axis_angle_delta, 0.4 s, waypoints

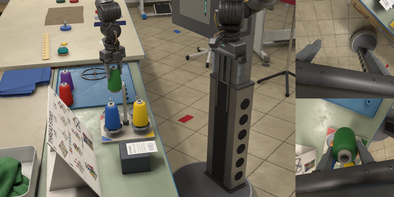R 474 -146 214, 0 0 -100, -99 -13 0, 55. L 367 478 412, 0 0 -100, 0 -100 0, 110. Base. Camera 1231 1393 984, -46 -76 -47, -85 53 -3

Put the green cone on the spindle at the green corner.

right position: -5.1 9.9 1.1; rotation: -0.02 0.75 -0.67 0.1; gripper: 4.5
left position: 0.0 0.0 0.0
